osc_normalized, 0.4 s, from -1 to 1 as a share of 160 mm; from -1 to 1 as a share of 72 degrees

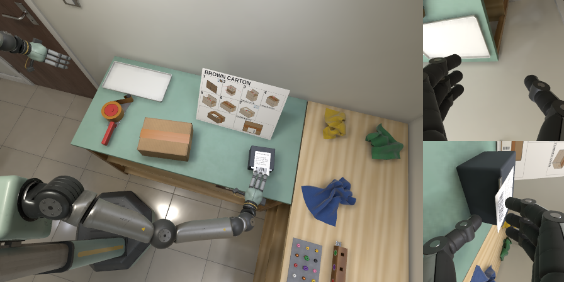R 158 -949 77, 84 -43 -34, 34 -8 94, 31, tips 0 -25 145, 23 24 146, 0 24 146, -23 24 146. L 779 -19 252, 31 -38 -87, 59 80 -14, 84, tips 0 52 145, 23 -50 147, 0 -50 147, -23 -50 147. Base. Camera -61 -707 1224, 34 -2 -94, -7 -100 0

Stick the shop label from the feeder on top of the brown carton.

[0.107, -0.053, 0.003, 0.000, 0.000, 0.000, 0.72, 0.000, 0.027, 0.000, 0.000, -0.022, 0.000, 0.000, -0.022, 0.000, 0.000, -0.022, 0.000, 0.003, -0.002, 0.000, 0.000, 0.000, 0.000, -0.34, 0.000, 0.000, 0.000, 0.000, 0.000, 0.000, 0.000, 0.000, 0.000, 0.000, 0.000, 0.000, 0.000, 0.000, 0.000]
